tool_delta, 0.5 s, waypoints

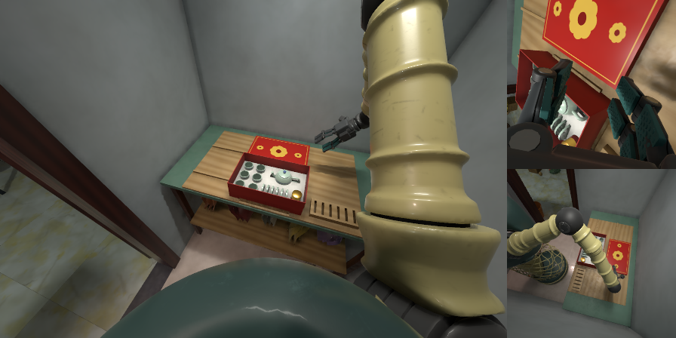R 346 533 683, -65 75 15, 73 66 -18, 56. Base. Head -14 47. Camera 732, 0 73 69, 100 0 0

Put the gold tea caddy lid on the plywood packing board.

R370469549467469453500 B500500500 E501500
